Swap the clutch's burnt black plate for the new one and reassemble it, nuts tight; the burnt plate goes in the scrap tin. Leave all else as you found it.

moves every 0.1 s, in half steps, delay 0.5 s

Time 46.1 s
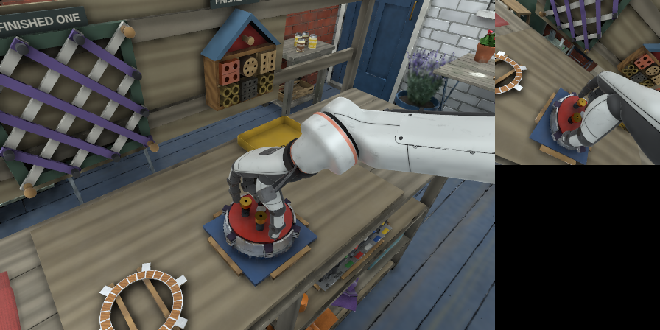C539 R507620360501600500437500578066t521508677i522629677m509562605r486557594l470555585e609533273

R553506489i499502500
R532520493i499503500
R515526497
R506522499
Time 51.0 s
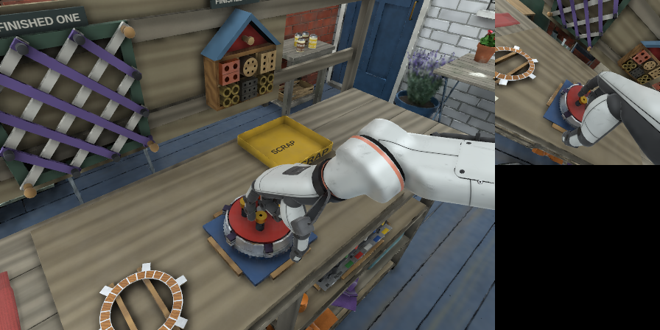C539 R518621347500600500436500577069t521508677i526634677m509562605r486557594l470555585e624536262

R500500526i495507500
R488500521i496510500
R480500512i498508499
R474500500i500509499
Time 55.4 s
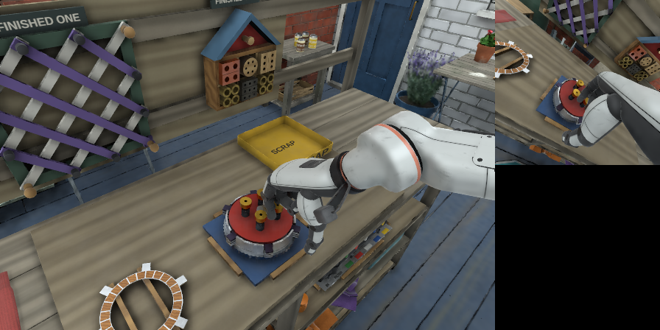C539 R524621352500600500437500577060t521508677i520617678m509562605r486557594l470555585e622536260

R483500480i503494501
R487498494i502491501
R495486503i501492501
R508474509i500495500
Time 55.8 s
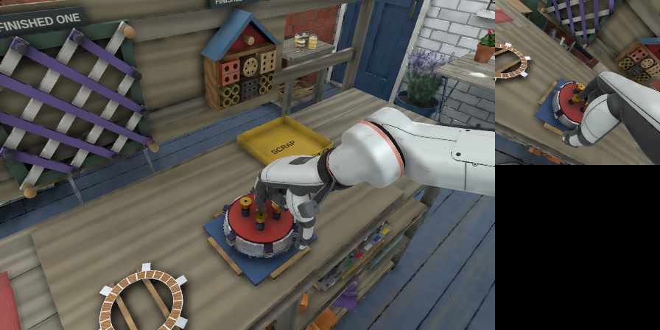C539 R520621353500600500437500578066t521508677i518629677m509562605r486557594l470555585e620535264

R531474526i499499500
R549484544i499502500
R559492554
R557500553
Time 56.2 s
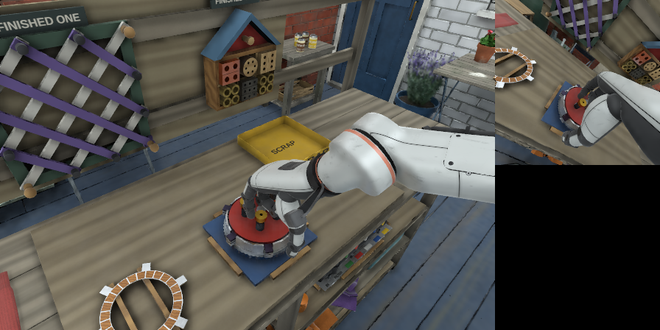C539 R515620350500600500437500578065t521508677i522627678m509562605r486557594l470555585e619535266

R545514540
R529526524
R515526513
R508520506
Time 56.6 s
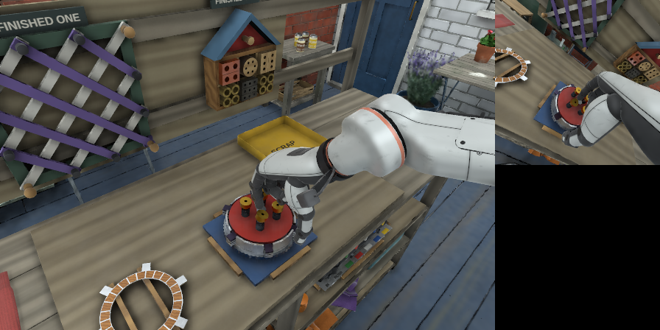C539 R522616357500600500437500577064t521508677i522624678m509562605r486557594l470555585e619535262

R502512501
hold
hold
hold
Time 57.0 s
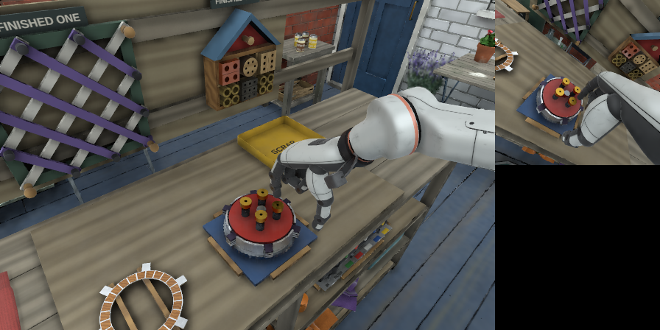C539 R531619364500600500437500577064t521508677i521625678m509562605r486557594l470555585e616535261

R502500491
R500500482
R491500480
R483500480
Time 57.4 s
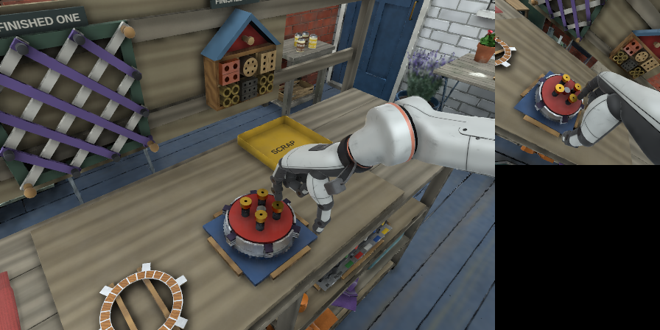C539 R531622365500600500437500577064t521508677i521625678m509562605r486557594l470555585e616535261

R479500478i502497500
R482500472
R491500470i503491501
R503498471i502487501
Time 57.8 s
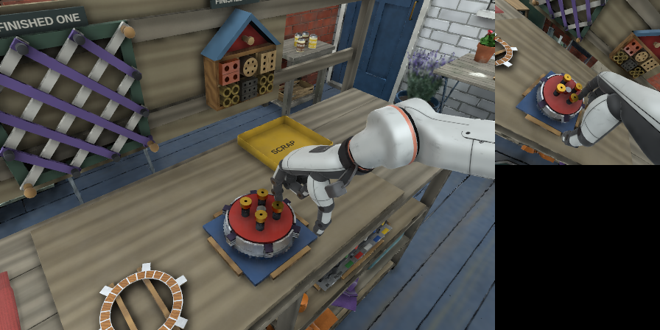C539 R531622363500600500437500578064t521508677i521625678m509562605r486557594l470555585e617535260

R515500479i501485501
R524500486i499483501
R531500500i498484501
R535500511i498488500
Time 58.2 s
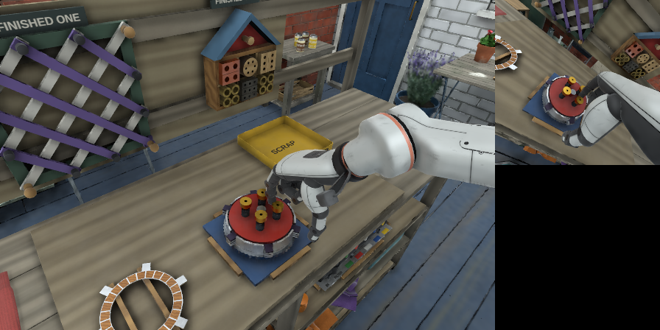C539 R527622358500600500437500578068t521508677i521634677m509562605r486557594l470555585e620536260

R530502523i497496500
R521500528i497503500
R508500528i497506500
R498500524i497509500
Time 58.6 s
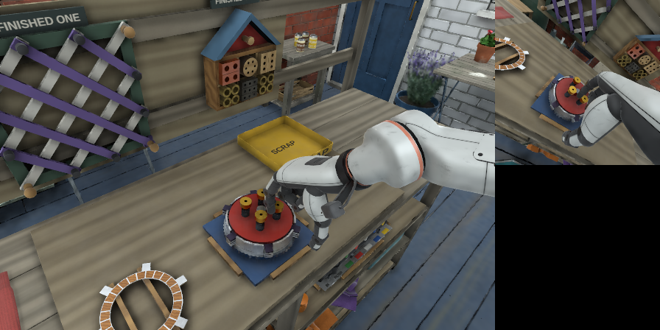C539 R529621354500600500436500577063t521508677i526622678m509562605r486557594l470555585e622537256

R489500519i498510499
R481498510i499510499
R474498500i500510499
R471500491
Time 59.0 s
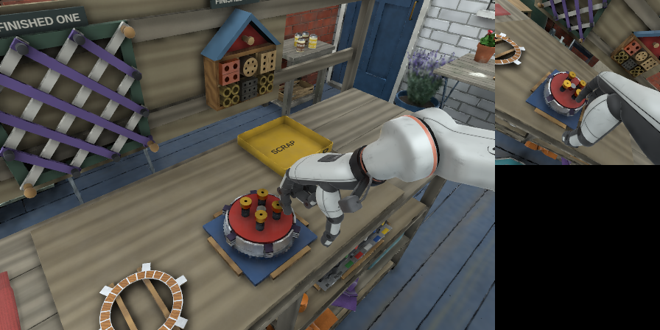C539 R534621358500600500436500577058t521508677i522613678m509562605r486557594l470555585e620537256

R474498481i503504500
R480498473i504499501
R490498471i505495502
R502500473i504490502
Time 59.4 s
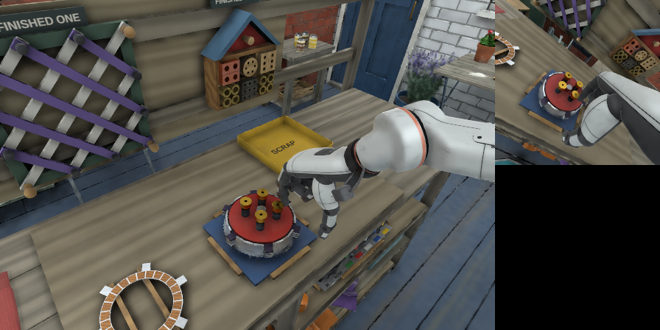C539 R532621362500600500437500578063t521508677i518623677m509562605r486557594l470555585e618536260

R514500477i502487502
R523500485i500485501
R529500496i499483501
R535502508i496483501
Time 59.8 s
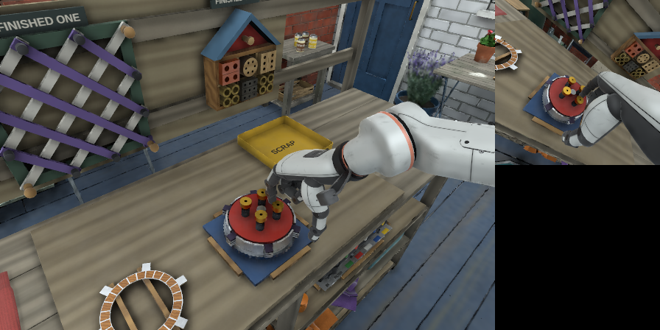C539 R527621358500600500437500578069t521508677i520635677m509562605r486557594l470555585e619536260

R535502521i494489500
R527504530i493497499
R511500530i496503499
R500500526i497507500
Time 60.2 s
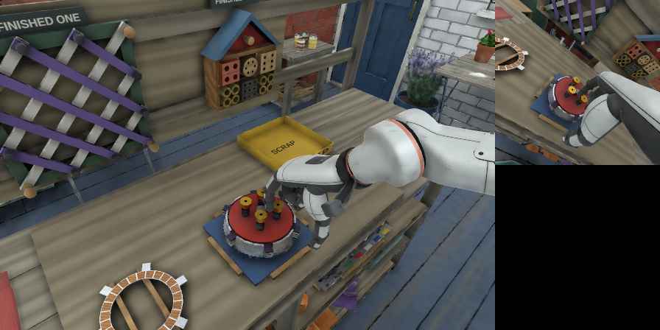C539 R528621355500600500436499577068t521508677i526634678m509562605r486557594l470555585e622537258

R489500517i499508500
R481500510i500509500
R475498502i501510500
R471498491i502508500
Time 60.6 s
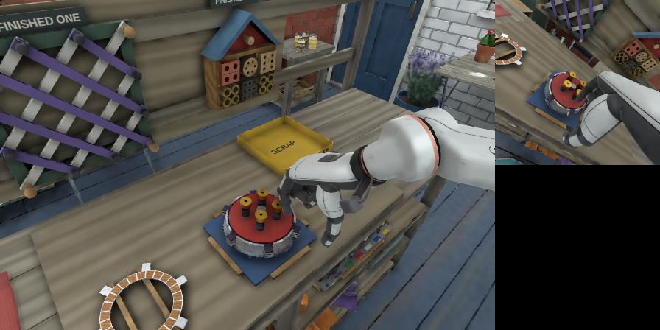C539 R534621357499600500436500577058t521508677i523613678m509562605r486557594l470555585e621537255

R473498480i504505500
R479500472
R491500470i504495501
R503500471i503491501
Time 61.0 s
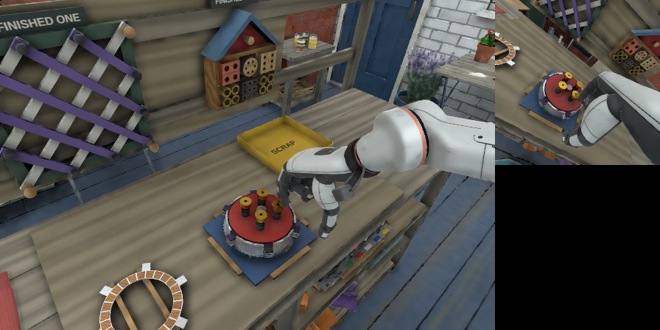C539 R532621362500600500437500578062t521508677i519621678m509562605r486557594l470555585e618535260

R514500477i501489501
R523500485i499487501
R531500497i499486501
R534500510i498485501
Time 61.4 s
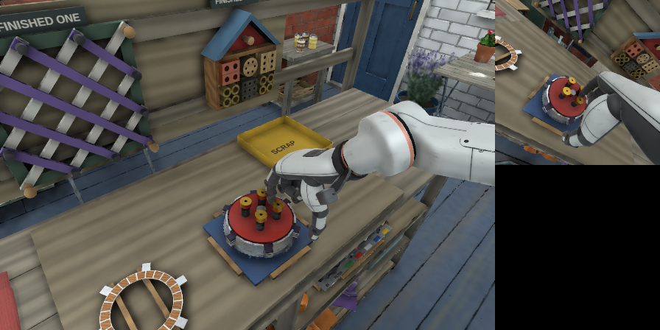C539 R527621359500600500437500578068t521508677i521634677m509562605r486557594l470555585e619535261

R533500523i496491500
R528502529i494499500
R513502529i496505500
R501502527i495508500
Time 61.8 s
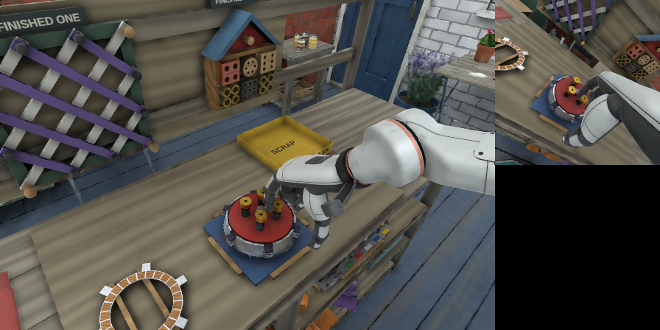C539 R528621354500600500436500577066t521508677i527629678m509562605r486557594l470555585e622537257

R489500519i496510500
R481500513i497511499
R485500506i499510499
Ri500508499
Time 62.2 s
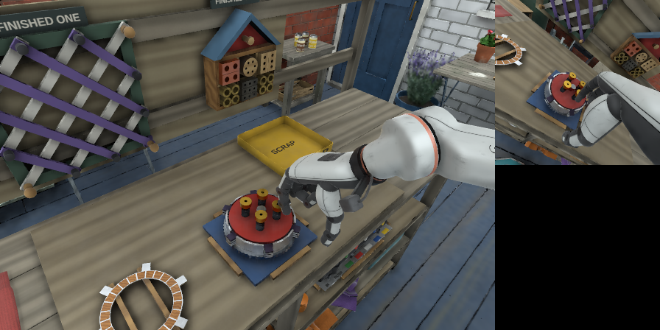C539 R534621357500600500436500577058t521508677i524613678m509562605r486557594l470555585e621537255

Ri502505500
hold
Ri503501500
Ri503499500
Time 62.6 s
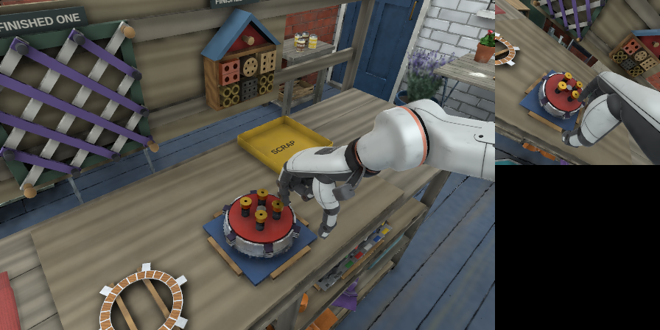C539 R532621362500600500437500578062t521508677i518622678m509562605r486557594l470555585e618536259

R493498496
R484498492i502497501
R479498485i502496501
R478500476i503494501
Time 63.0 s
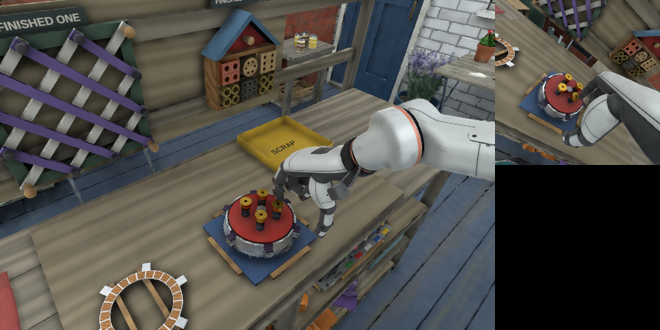C539 R532621362500600500437500578066t521508677i519629678m509562605r486557594l470555585e618536259

R486500473i503491501
R499500470i502488501
R510500475i501487501
R520500483i499485501
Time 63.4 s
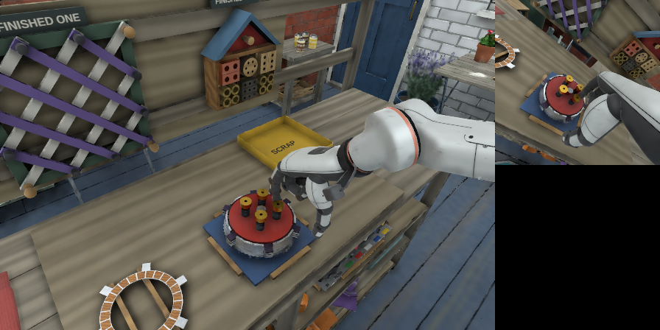C539 R529621361500600500437500578067t521508677i520631677m509562605r486557594l470555585e618535260

R528500492i498485501
R533500504i498488500
R533502517
R528502526i497501499
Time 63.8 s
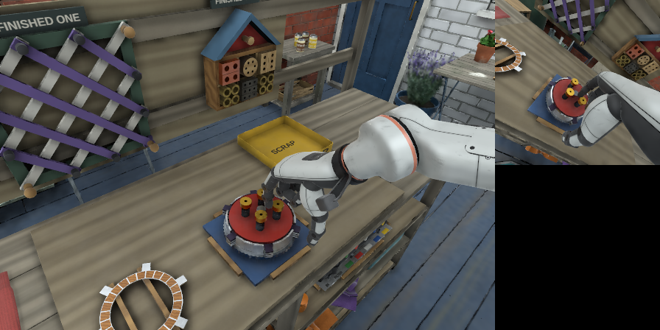C539 R527621356500600500437500577067t521508677i525631678m509562605r486557594l470555585e621536259

R517502527i496505500
R507502526i496508500
R501500524i497511500
R503498518i498510499
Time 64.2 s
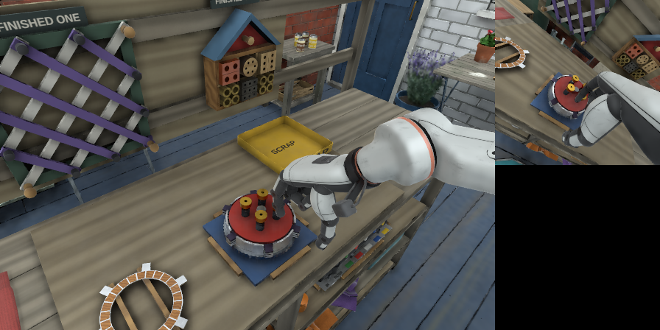C539 R532621355500600500436499577058t521508677i524613678m509562605r486557594l470555585e622538255

R504492514i499509499
R501482508i501503500
R489476514i502500501
R473480529i502498501
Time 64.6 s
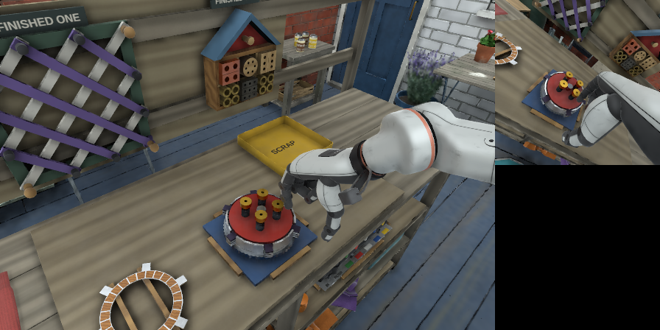C539 R534621360500600500437500577059t521508677i520616678m509562605r486557594l470555585e620537256

R460488542
R456496547
R464508540
R477522525
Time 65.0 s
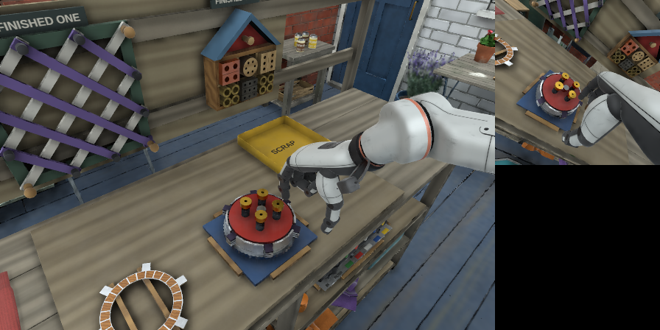C539 R533617364500600500437500578064t521508677i520626678m509562605r486557594l470555585e617536258

R489526514
R496520505
R500514500
R501506498
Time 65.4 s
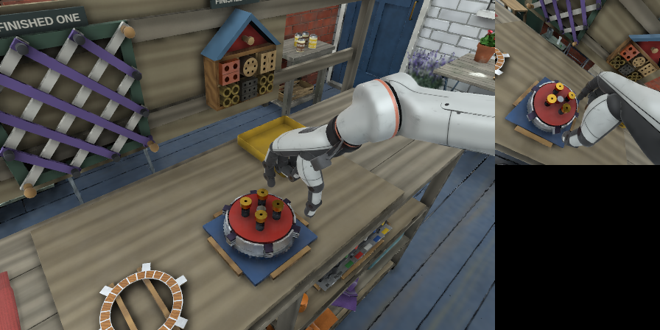C539 R526616372501600499437501577064t521508677i521625678m509562605r486557594l470555585e611533267

hold
hold
hold
R502500491
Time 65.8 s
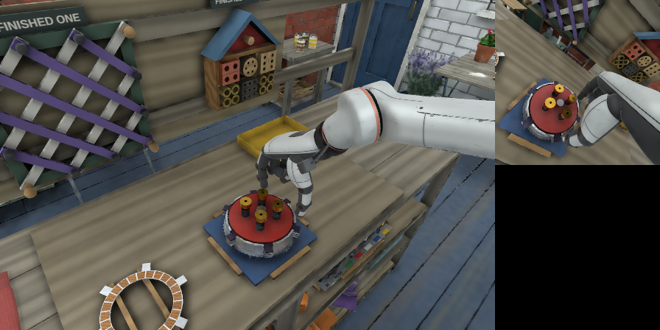C539 R523621375500600500437501577064t521508677i521625678m509562605r486557594l470555585e608533272

R501500483
R491498480
R483498480
R478498476i502498500
R480498471
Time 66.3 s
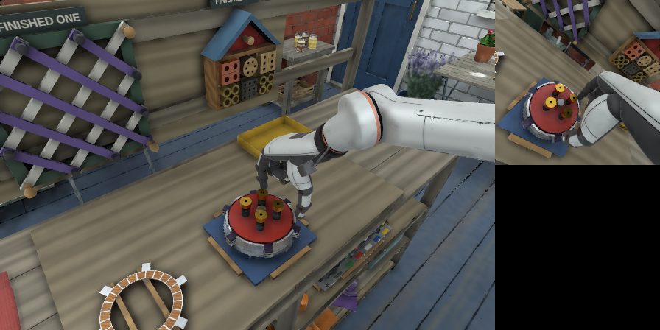C539 R523622374500600500437500578064t521508677i521625678m509562605r486557594l470555585e608533272

R491500470i504491501
R503500471i503488501
R515500479i501486501
R524500486i499485501
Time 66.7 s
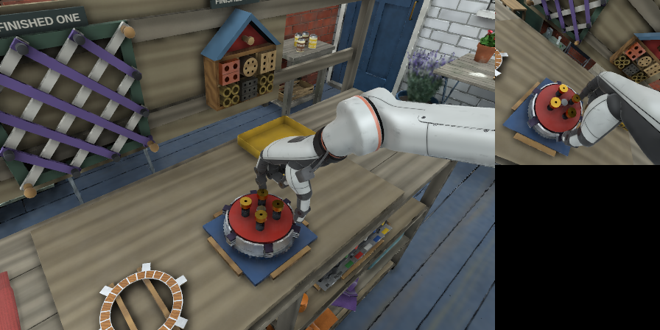C539 R522622371500600500437500578066t521508677i519628678m509562605r486557594l470555585e609533271

R533498498i498486501
R535500511i498490500
R530502523
R521500528i496502499
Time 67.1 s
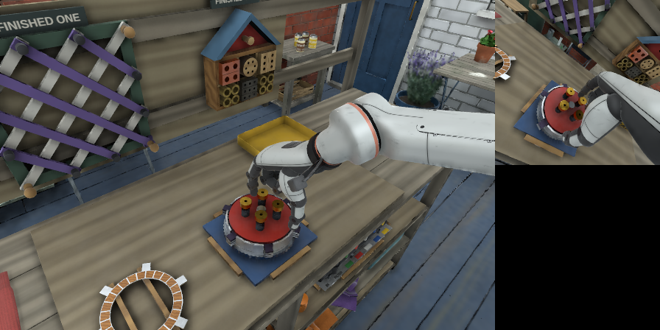C539 R519622365500600500437500577067t521508677i524632677m509562605r486557594l470555585e612533268

R511500527i496506500
R501500527i496509500
R488500521i498511500
R480498512i499509500
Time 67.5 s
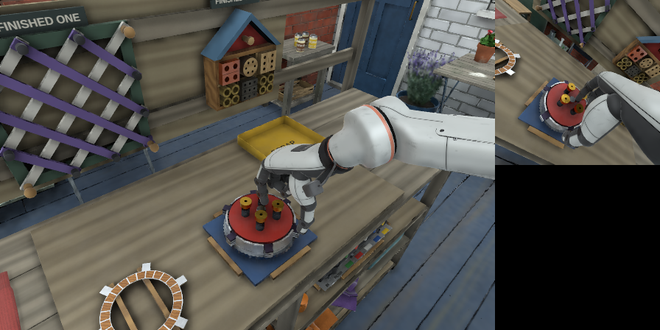C539 R523621364500600500436500577059t521508677i524615679m509562605r486557594l470555585e614534266

R474498500i501509499
R474498491i502507499
R474498481
R480498473i504498501
